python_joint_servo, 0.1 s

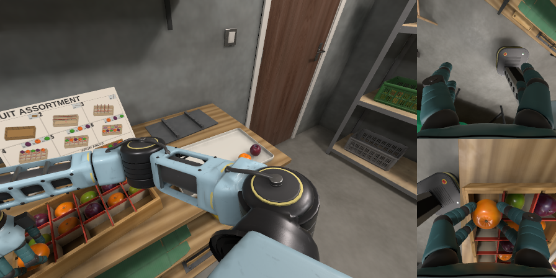R joints 78 10 -76 68 -106 97 -103, 536 -24 86, 0 0 -100, 93 -37 0, 31, tips 19 -23 130, 19 24 130, -19 26 131, -19 -26 131. L joints 28 119 -6 119 -55 98 -68, 321 385 296, 0 0 -100, 0 -100 0, 112, tips 19 66 131, 19 -66 131, -19 -66 131, -19 66 131. Torso joints 643. Base. Head -62 38. Camera 93 -75 556, 36 -70 -61, -89 -46 0
right.servo_j([1.358, 0.181, -1.318, 1.190, -1.846, 1.687, -1.798])
right.gripper.move(0.031)
right.move_thumb(0.019, -0.023, 0.130)
right.move_index(0.019, 0.024, 0.130)
right.move_middle(-0.019, 0.026, 0.131)
right.move_ring(-0.019, -0.026, 0.131)
left.servo_j([0.490, 2.084, -0.100, 2.072, -0.959, 1.705, -1.182])
left.gripper.move(0.112)
left.move_thumb(0.019, 0.066, 0.131)
left.move_index(0.019, -0.066, 0.131)
left.move_middle(-0.019, -0.066, 0.131)
left.move_ring(-0.019, 0.066, 0.131)
torso.move(0.643)
base.move(0.000, 0.000, 0.000)
head.move(-1.089, 0.660)

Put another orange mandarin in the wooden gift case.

right.servo_j([1.343, 0.182, -1.327, 1.189, -1.854, 1.671, -1.798])
right.gripper.move(0.017)
right.move_index(0.019, 0.023, 0.130)
right.move_middle(-0.019, 0.025, 0.130)
right.move_ring(-0.019, -0.024, 0.130)
left.servo_j([0.492, 2.084, -0.101, 2.073, -0.959, 1.705, -1.182])
head.move(-1.086, 0.660)
